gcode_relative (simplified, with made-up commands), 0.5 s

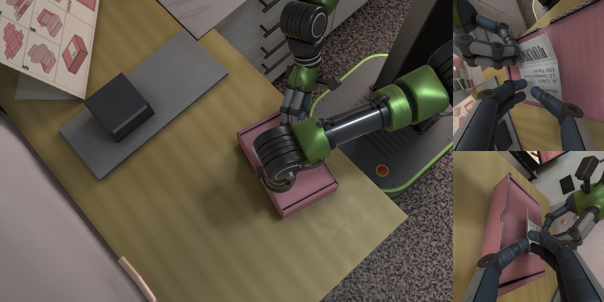R 482 -28 978, 74 49 -46, 56 -7 83, 0, tips 0 -6 144, 12 7 146, -12 7 146. L 555 -21 980, -31 -51 -80, 42 68 -60, 6, tips 0 12 145, 12 -11 147, -12 -11 146. Base. Camera 773 222 1996, -13 -29 -95, -76 65 -9

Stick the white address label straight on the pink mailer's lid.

T1 G91 G1 X-0.5 Y0.1 Z0.4 A0.0 B-0.1 C-0.1 S0.0
T2 G91 G1 X-1.3 Y-0.4 Z-19.5 A0.0 B0.0 C0.0 S6.9
T2 M100 (thumb) 0.0 1.0 0.9
